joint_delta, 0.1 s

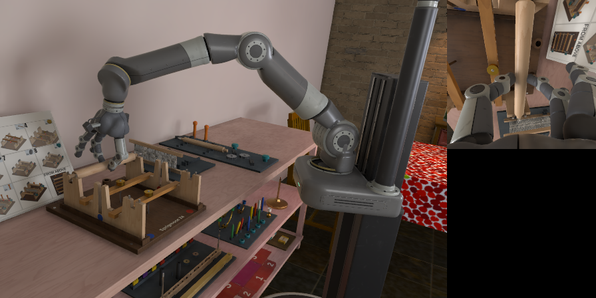R joints -11 45 -1 65 -27 73 20, 774 108 136, 15 -8 -99, 88 -44 17, 19, tips 0 -23 175, 30 95 176, 0 19 177, -30 97 176. Torso joints 720. Base. Camera 374 1137 543, 4 -95 -30, -99 -6 9

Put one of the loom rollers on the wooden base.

R500503500503502493503485t500527487i500500500m500460478r500500500
